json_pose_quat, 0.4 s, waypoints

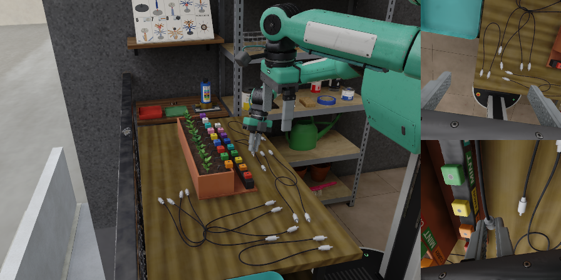R 500 -280 916, 23 26 -94, -95 -15 -27, 13. L 608 186 1258, 0 0 -100, 0 -100 0, 110. Base. Camera 902 882 1569, -17 -88 -45, -98 20 -2
{"right": {"position": [0.500, -0.280, 0.916], "rotation": [0.177, -0.758, 0.628, -0.005], "gripper": 0.013}, "left": {"position": [0.608, 0.186, 1.258], "rotation": [0.001, -1.000, 0.000, 0.001], "gripper": 0.110}, "base": [0.000, 0.000, 0.000]}

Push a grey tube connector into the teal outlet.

{"right": {"position": [0.511, -0.304, 0.946], "rotation": [0.108, -0.826, 0.543, -0.105], "gripper": 0.000}, "left": {"position": [0.609, 0.186, 1.258], "rotation": [0.000, -1.000, 0.000, 0.000]}}
